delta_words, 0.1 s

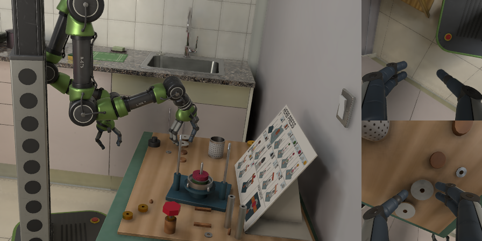R 68 644 1488, -1 100 -1, -83 -2 -55, 54, tips 0 -36 145, 12 35 146, -12 35 147. L -281 860 1853, 23 97 8, -92 25 -30, 59, tips 0 39 145, 12 -37 146, -12 -37 146. Base. Camera 1500, 3 35 94, 100 -9 0

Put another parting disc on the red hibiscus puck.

R down 9 tipaway 0 open 1t500501500i500500500m500500500 L right 0 open 1t500500500i500500500m500500500 B500500500
